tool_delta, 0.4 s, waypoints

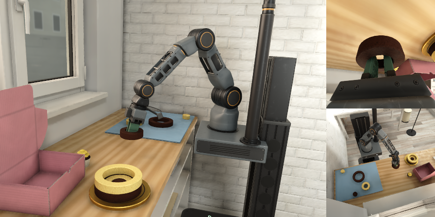R -115 357 1062, -24 97 -8, 34 1 -94, 17. Base. Camera 475, 1 23 97, 100 -5 0

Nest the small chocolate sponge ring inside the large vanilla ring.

R462597507495499481502 B500500500
